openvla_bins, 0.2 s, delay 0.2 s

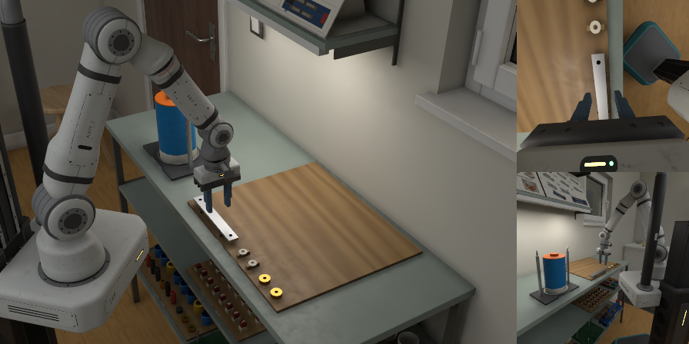R -105 85 1712, 0 83 56, -86 28 -42, 42. Base. Camera 1099, 0 -84 -54

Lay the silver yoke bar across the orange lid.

128 128 128 128 128 128 98 128 128 128
